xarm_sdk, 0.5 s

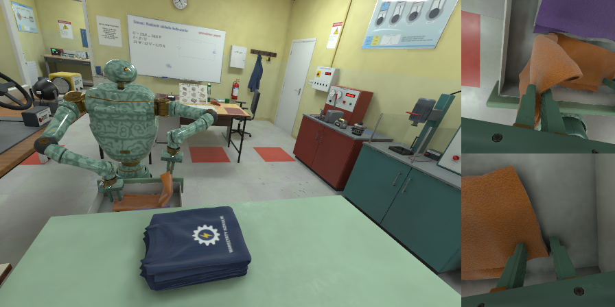R 405 -17 655, -5 11 -99, 0 -99 -11, 32. L 435 277 850, 0 -13 -99, -2 -99 13, 9. Base. Camera 1473 283 1459, -87 28 -41, 25 96 13
right.set_servo_cartesian([405.4, -17.1, 655.3, -173.5, 2.9, 0.3])
right.set_gripper_position(247)
left.set_servo_cartesian([434.9, 276.5, 849.9, 172.3, -0.2, -1.2])
left.set_gripper_position(69)
base.move(0.0, 0.0, 0.0)

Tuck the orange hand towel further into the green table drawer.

right.set_servo_cartesian([405.4, -16.7, 650.8, -173.4, 2.8, 0.3])
left.set_servo_cartesian([434.9, 276.4, 850.0, 172.3, -0.2, -1.2])
left.set_gripper_position(37)
